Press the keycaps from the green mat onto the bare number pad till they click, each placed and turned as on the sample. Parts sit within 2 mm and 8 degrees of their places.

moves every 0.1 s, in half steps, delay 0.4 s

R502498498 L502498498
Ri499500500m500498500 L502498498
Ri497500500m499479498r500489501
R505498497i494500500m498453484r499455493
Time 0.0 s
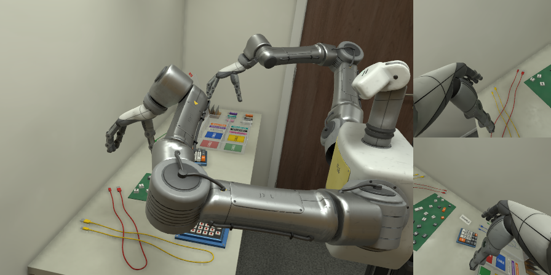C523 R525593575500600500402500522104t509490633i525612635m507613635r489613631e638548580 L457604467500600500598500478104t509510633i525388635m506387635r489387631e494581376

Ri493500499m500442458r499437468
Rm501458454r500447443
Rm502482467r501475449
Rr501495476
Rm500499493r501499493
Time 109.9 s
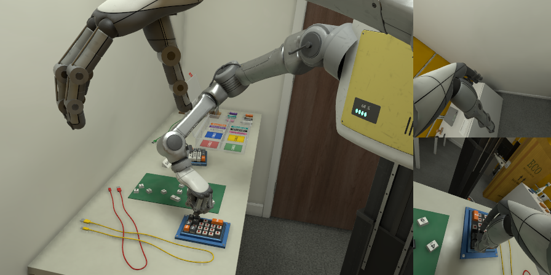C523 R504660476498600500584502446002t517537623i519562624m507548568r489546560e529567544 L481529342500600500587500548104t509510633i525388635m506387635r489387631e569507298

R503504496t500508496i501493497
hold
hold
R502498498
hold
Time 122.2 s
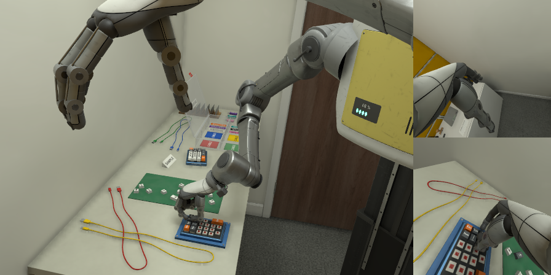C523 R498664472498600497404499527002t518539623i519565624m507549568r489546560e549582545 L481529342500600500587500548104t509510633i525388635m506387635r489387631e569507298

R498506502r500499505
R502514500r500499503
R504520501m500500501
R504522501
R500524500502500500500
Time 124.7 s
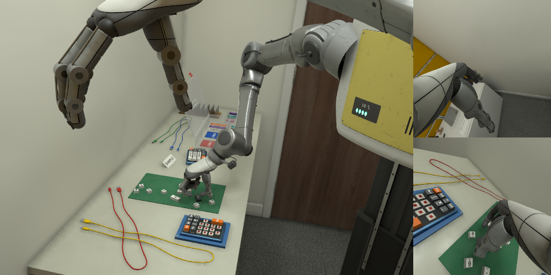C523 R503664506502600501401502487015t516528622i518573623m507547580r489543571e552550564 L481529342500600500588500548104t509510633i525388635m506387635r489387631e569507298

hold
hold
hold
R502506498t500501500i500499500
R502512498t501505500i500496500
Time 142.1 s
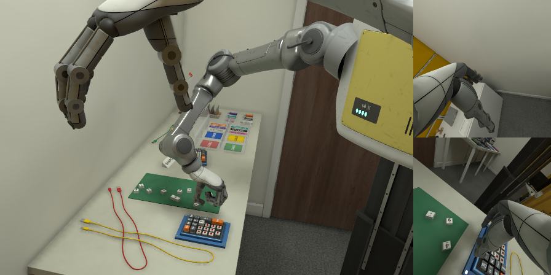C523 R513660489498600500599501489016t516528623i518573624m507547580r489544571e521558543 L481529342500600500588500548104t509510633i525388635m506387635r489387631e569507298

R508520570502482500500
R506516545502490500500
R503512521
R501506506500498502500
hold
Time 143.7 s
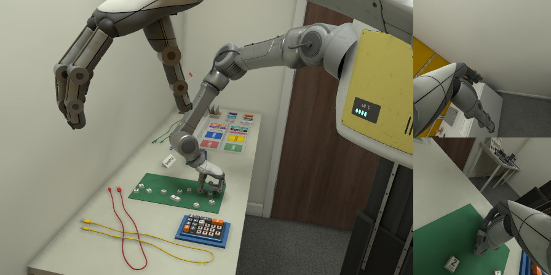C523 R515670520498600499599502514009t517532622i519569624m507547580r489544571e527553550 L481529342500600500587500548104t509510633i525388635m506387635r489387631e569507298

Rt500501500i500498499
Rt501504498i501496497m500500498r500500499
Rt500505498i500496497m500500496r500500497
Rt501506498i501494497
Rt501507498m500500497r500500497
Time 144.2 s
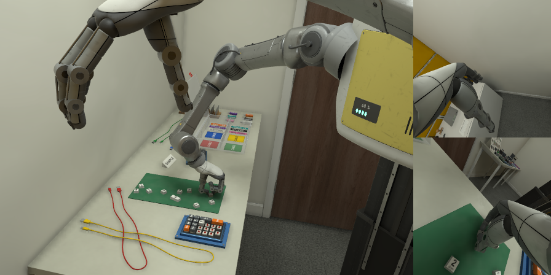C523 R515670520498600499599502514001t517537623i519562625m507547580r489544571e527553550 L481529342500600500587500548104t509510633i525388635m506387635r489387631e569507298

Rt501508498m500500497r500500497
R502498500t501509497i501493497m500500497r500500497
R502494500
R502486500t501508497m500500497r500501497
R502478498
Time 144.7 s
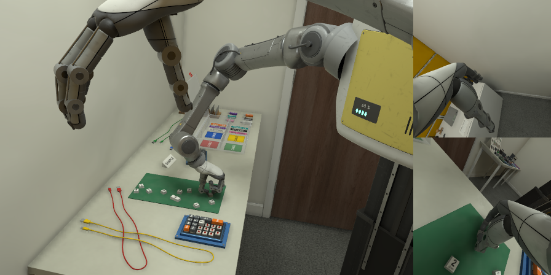C523 R515670520498600499599502514001t517537622i519562624m507547576r489544567e527553550 L481529342500600500587500548104t509510633i525388635m506387635r489387631e569507298

R503468494500508500500t500503499i501496499m500500497r500501497
R504462488500520500500t500503500m500501497r500501497
R504468484500526500500t500499502i500501502m500500509r500499509
R503482490500518500500t500501502i499499502r500498510
Rt500503501
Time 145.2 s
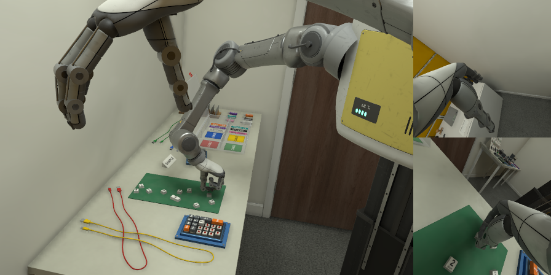C523 R515667520498600499599502514000t519544620i520557622m507547571r489545563e527551551 L481529342500600500587500548104t509510633i525388635m506387635r489387631e569507298

Rt500502499i500498499r500500502
Rt500505498i501495497m500500499r500500498
R502510502500502500500t500502499i501498498r500500498
R501526506500506500500t499494500i499506500m499500500r500500499
R499528510500510500500t498486500i498514500m499500501r500500502
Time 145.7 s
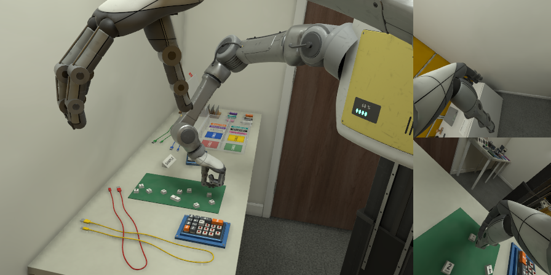C523 R516662518498600500600502500000t518544623i519557624m507547579r489543571e528547553 L481529342500600500587500548104t509510633i525388635m506387635r489387631e569507298

R497516510500510500500t498485500i498515500m500500502
R499506506
R502502502
R502500500
hold
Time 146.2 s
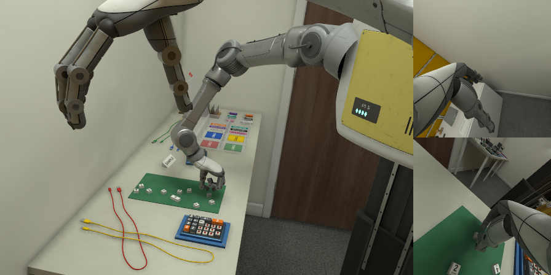C523 R515666519499600500600501496000t518539622i519563623m507547579r489543570e529550552 L481529342500600500587500548104t509510633i525388635m506387635r489387631e569507298

hold
R500506498t500501500
R500512498t501504500i500496500
R502512498500498500500t501505500
R502506500t501505500i501495500
R502502500t501505500i501495500
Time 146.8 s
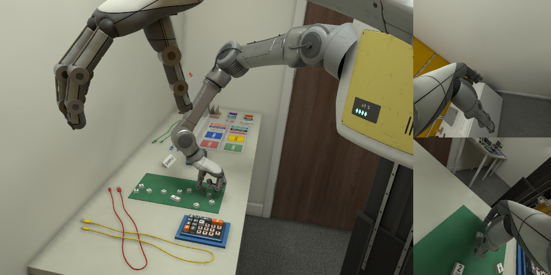C523 R515667520499600500600501494015t516528622i518573623m507547580r489543572e529551552 L481529342500600500587500548104t509510633i525388635m506387635r489387631e569507298

Rt501505500i501495500
R504498499t501505500i500495500
Rt501505500i500495500
Rt501505500i500495500
Rt500502499i500499499
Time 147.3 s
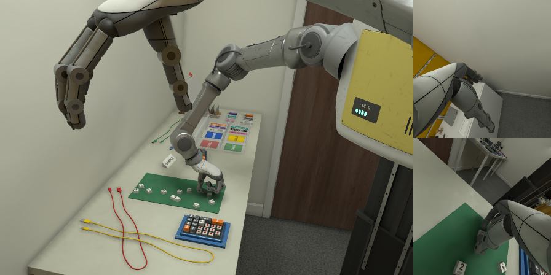C523 R514670520499600500600501495005t517535622i519567624m507547580r489543572e529554551 L481529342500600500588500548104t509510633i525388635m506387635r489387631e569507298

Rt500504498i501496497m500500498r500500498
Rt500505498i501495497m500500496r500500497
Rt500506498i501494498r500500497
Rt501507498m500500496r500500497
R502498500t501508497i501493497m500500497r500500497
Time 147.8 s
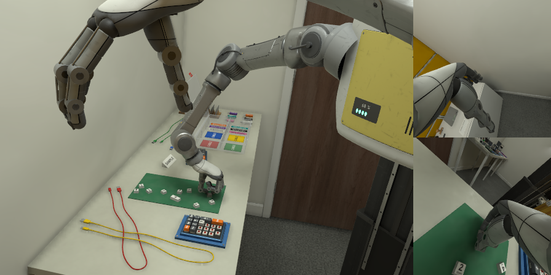C523 R515670520499600500600501495001t518538623i519564624m507547580r489543572e529553551 L481529342500600500587500548104t509510633i525388635m506387635r489387631e569507298

R502494500t501508497m500500497r500500497
R502486498t501508497m500500497r500500497
R502476498502502500500
R503468494502510500500t500508497m500500497r500501497
R504462488500520500500
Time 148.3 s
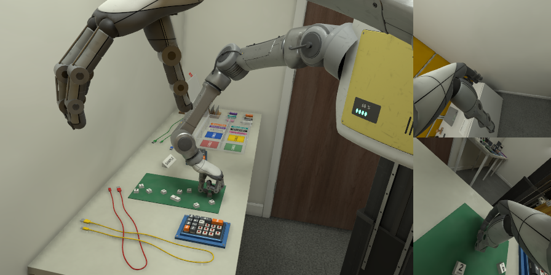C523 R515670520499600500600501495001t518538623i519563624m507547574r489543567e529553551 L481529342500600500587500548104t509510633i525388635m506387635r489387631e569507298

R505462478498536502500t500508497m500500497r500501498
R506466471500552500500
R507480465500564500500t500508497m500501498r500501498
R507492465500568500500
R507498463498570502500
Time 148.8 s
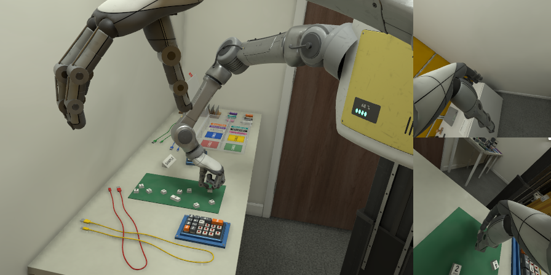C523 R515664519499600501599501487001t518538623i519563624m507547571r489544563e529548553 L481529342500600500588500548104t509510633i525388635m506387635r489387631e569507298

R507498463498570502500t500508497m500501499r500501499
R509498463498570502500
R509500463498570502500
R509500463500570502500
R508500461500568502500
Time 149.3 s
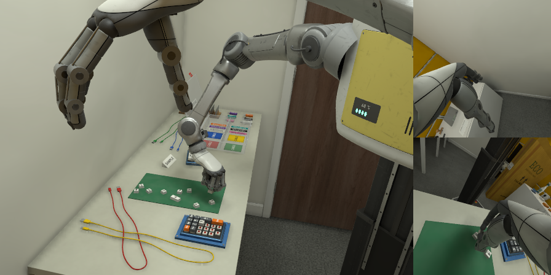C523 R516660510499600502578502438001t518538623i519563624m507548568r489545560e535544557 L481529342500600500587500548104t509510633i525388635m506387635r489387631e569507298

R508498461498568502500
R510498461498570502500
R507498463500570502500
R507500463500570502500
R508500461500570502500
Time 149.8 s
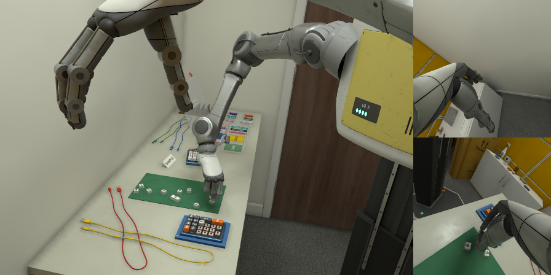C523 R517660500500600502521502402002t518538623i519563624m507549567r489546560e544543562 L481529342500600500587500548104t509510633i525388635m506387635r489387631e569507298

R510498461500570502500
R510498461500570502500
R509500463500568502500e535550495
R507500463500568502500e538562489
R508498461500570502500e539572483
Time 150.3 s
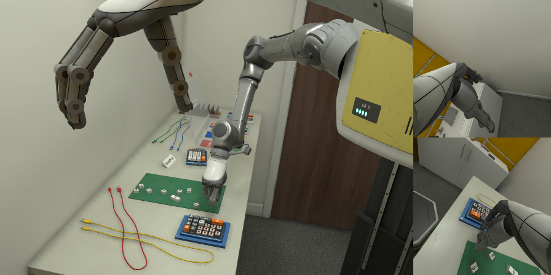C523 R518660491501600502465502406002t518538623i519563624m507549567r489546560e554546565 L481529342500600500587500548104t509510633i525388635m506387635r489387631e569507298

R510498461502570502500e548588474
R510498461502570502500e556600463
R510500461502570500500
R508500461502568500500
R507506463502566500500
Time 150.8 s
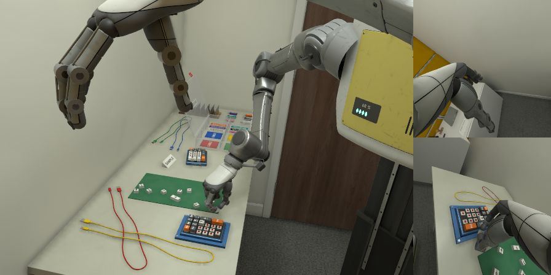C523 R520659480502600500414502449002t518538623i519563624m507549567r489546560e563559563 L481529342500600500587500548104t509510633i525388635m506387635r489387631e569507298

R507508465502560500500e548600418
R506510473502546500500e532574432
R504508482502528502500e517548452
R503506490502514502500
R503504496
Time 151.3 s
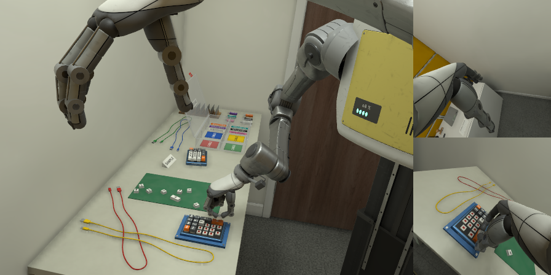C523 R521660472502600499400502502002t518538623i519563624m507549567r489546560e579585550 L481529342500600500587500548104t509510633i525388635m506387635r489387631e569507298

hold
hold
hold
R502502498
R503506496500500502500
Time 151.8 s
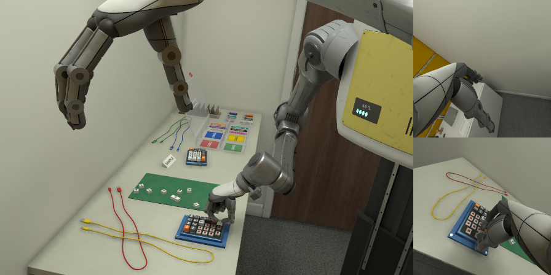C523 R522662468502600500404502526002t518538623i519563624m507549567r489546560e584596540 L481529342500600500588500548104t509510633i525388635m506387635r489387631e569507298

R503508496
R502508498
R502506500
R502506500
hold
hold
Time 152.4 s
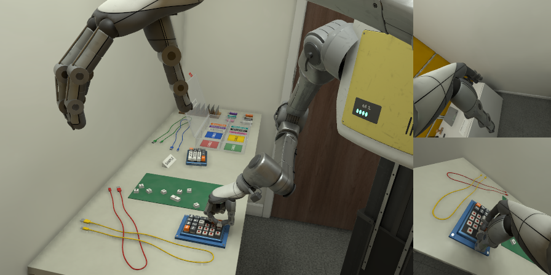C523 R522664467501600499403501526002t518538623i519563624m507549567r489546560e584597539 L481529342500600500587500548104t509510633i525388635m506387635r489387631e569507298

hold
R502498500t500504499i500497499
R502496500t500499500i500499500
Ri500501500
R502494500
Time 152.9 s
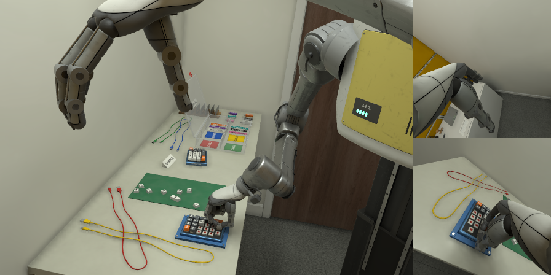C523 R522665467501600499403501526001t518538622i519563624m507549567r489546560e584597539 L481529342500600500587500548104t509510633i525388635m506387635r489387631e569507298

R498490502t500498500i500502500
R491488507502500502500t499495500i499505500m500499505r500498505
R486490512504500517500t499494500i499505500m500498508r500499507
R484494514508500527500t499496500m500499509r500500507
R491502509507500521500m499500507r500499506
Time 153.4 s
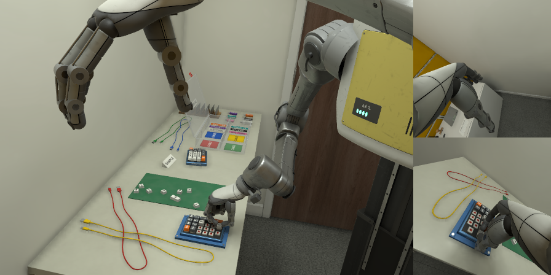C523 R522664467501600499403501526003t517538622i519564624m507549567r489546560e584597539 L481529342500600500587500548104t509510633i525388635m506387635r489387631e569507298

R497508504503500510500m499500505r500498505
R502516500e494502497
R502520498m500500502
R502522500
R500524500
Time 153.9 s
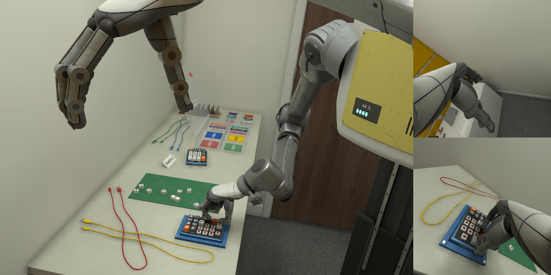C523 R518663470487599504404487526010t517532622i518570624m507547578r489544569e586597539 L481529342500600500587500548104t509510633i525388635m506387635r489387631e569507298

R498522500t499498503
hold
R498520500t499496505
hold
R498516500502502498500t498492505i499503500
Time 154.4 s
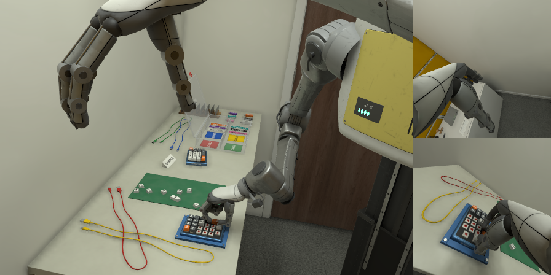C523 R518665470487599503404486526008t517534619i518570624m507547580r489543571e586597539 L482529342500600500588500548104t509510633i525388635m506387635r489387631e569507298

R496496501498502486500t498491506i500503500
R491474505494502473500t498490506e468486516
R488466514495502479500t498491504
R484470530t500499499
R472484559t501503497
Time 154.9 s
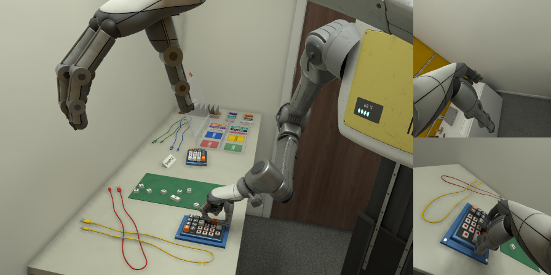C523 R518665470488599503404488525009t517533620i518571624m507547580r489543571e585597539 L482529341500600500588500548104t509510633i525388635m506387635r489387631e569507298

R454494584t501504497e479442552
R441500603500502500500e472432555
R436502608e475432549
R436510608500502500500t500501500e478440539
R438516608e478450529
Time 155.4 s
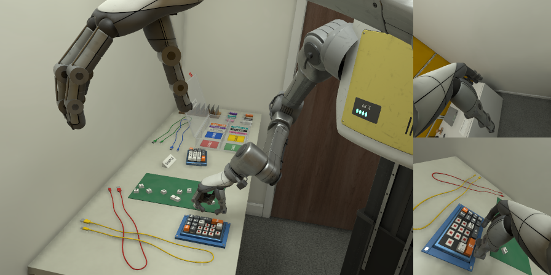C523 R512660479502600500404502527017t516527623i518573624m507547580r489543571e580590546 L481529341500600500587500548104t509510633i525388635m506387635r489387631e569507298

R441516605502502502500e479458523
R446516595502504502500e480470515
R460518571
R476518545
R489512521
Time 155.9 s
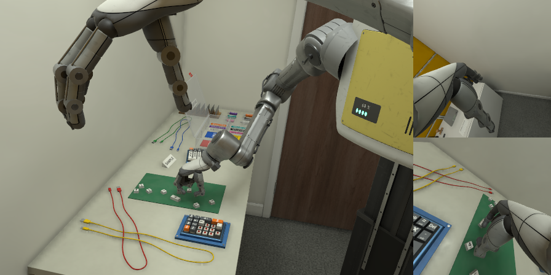C523 R495663507503600499404503528015t516529622i518573624m507547580r489543571e574574558 L481529342500600500588500548104t509510633i525388635m506387635r489387631e569507298

R499506506
hold
hold
R502498498
hold
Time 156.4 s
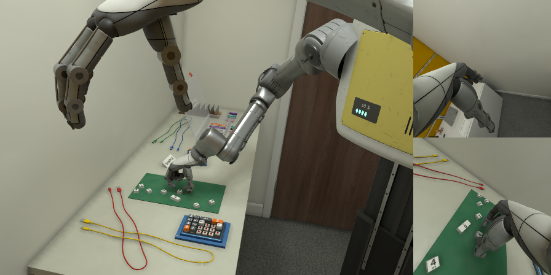C523 R487667521502600499404502529015t516529622i518573624m507547580r489543571e571570560 L481529342500600500587500548104t509510633i525388635m506387635r489387631e569507298

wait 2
R502506498t501504500i500496500
R502512498t501505500i500494500
R502512498t501505500
R502506498t501505500i501494500
Rt501505500i501494500
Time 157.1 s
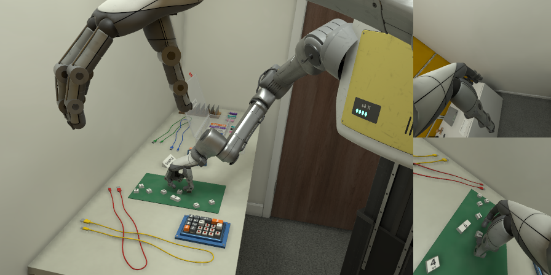C523 R487668521502600500404502529015t516529622i518573624m507547580r489543571e571570560 L481529342500600500588500548104t509510633i525388635m506387635r489387631e569507298

Rt501505500i501494500
Rt501505500i501494500
Rt500501500i500498499
Rt500504498i500496497m500500499r500500499
Rt501505498i501495497m500500497r500500497
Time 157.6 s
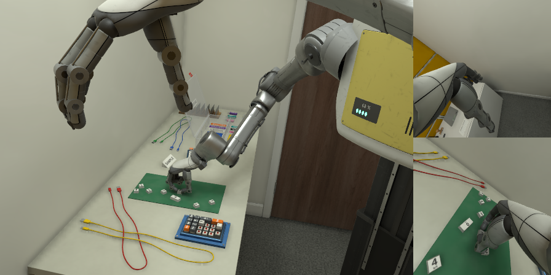C523 R487670521502600500404502529004t517536622i519565624m507547580r489543571e571573558 L481529342500600500587500548104t509510633i525388635m506387635r489387631e569507298

Rm500500496
Rt501506498i501494497r500500497
Rm500500497r500500497
Rm500500497r500500497
Rt501507498i501493497m500500497r500501497
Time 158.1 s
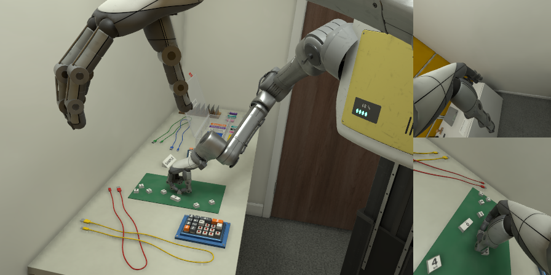C523 R487670521502600500404502529001t517537622i519563624m507547579r489543570e571573558 L481529342500600500587500548104t509510633i525388635m506387635r489387631e569507298

R502494500t501508498i501492497m500500497r500501497
R502486500
R502476498500498500500t501508497m500500497r500501497
R508466489500490500500
R515460476500480500500m500501497r500501498e489460519
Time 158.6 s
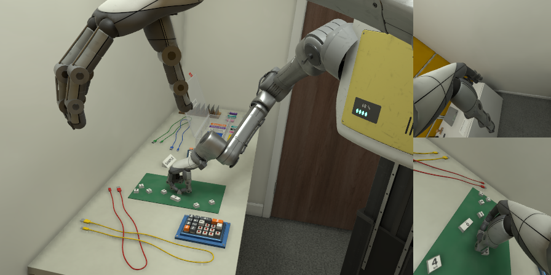C523 R487670521502600500404502529001t517538623i519563624m507547573r489544565e571573558 L481529342500600500588500548104t509510633i525388635m506387635r489387631e569507298

R528462458500464500500e489454521
R539468441500448500500t501508497m500501498r500502499e485454518
R546480430500436500500e486460514
R547492424498432500500e479470509
R549498422498430500500
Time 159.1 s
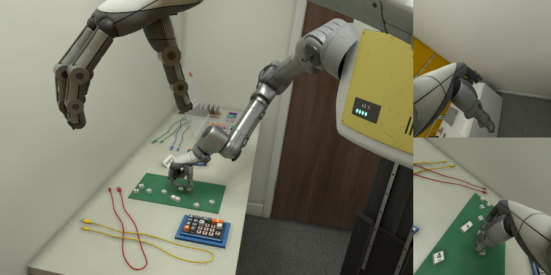C523 R489663517502600500402502520001t517538623i519563625m507548569r489545561e571567561 L481529342500600500587500548104t509510633i525388635m506387635r489387631e569507298

R549500422498430500500
R549498422498430498500
R549498422498430498500
R547498422498430500500
R547498422498430500500
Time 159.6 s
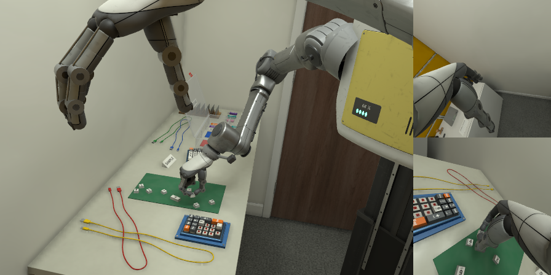C523 R500660499501600502407502463002t517538623i519563625m507548568r489547560e567558565 L481529342500600500587500548104t509510633i525388635m506387635r489387631e569507298

R547500426498434498500
R544502433498440498500
R531506450498454498500
R521510469500470498500
R512510486500486498500
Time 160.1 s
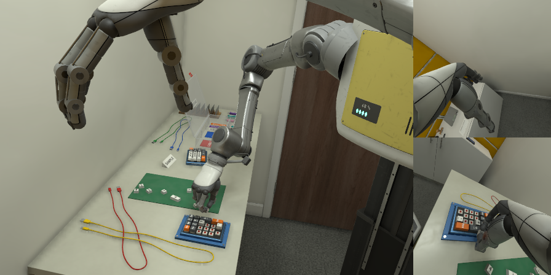C523 R511660481500600502441502419002t517538623i519563625m507548568r489547560e552554562 L481529342500600500587500548104t509510633i525388635m506387635r489387631e569507298

hold
R502500498
hold
R502500498
hold
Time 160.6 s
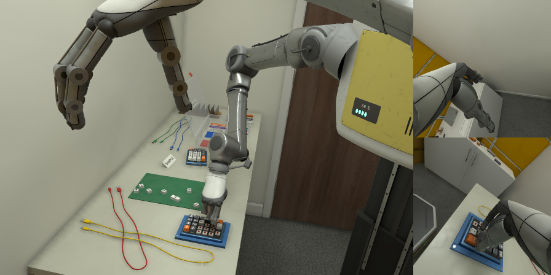C523 R518662470500600502473502404002t517538623i519563625m507548568r489547560e538554556 L481529342500600500588500548104t509510633i525388635m506387635r489387631e569507298

hold
R500502500499500494500
R498506498496502487500t500508497
R496508497t500508497
R500506498t500508497
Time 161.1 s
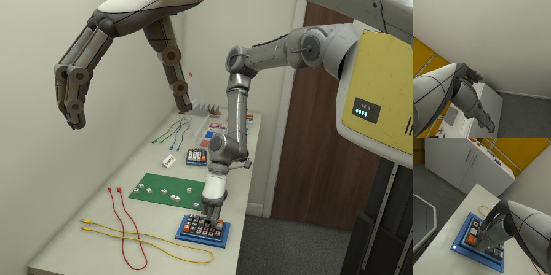C523 R518662469501600502473502404002t517538623i519563625m507548568r489547560e538554556 L481529342500600500587500548104t509510633i525388635m506387635r489387631e569507298

R502506500t500508497
R504504501t500508497
Rt500508497
hold
hold
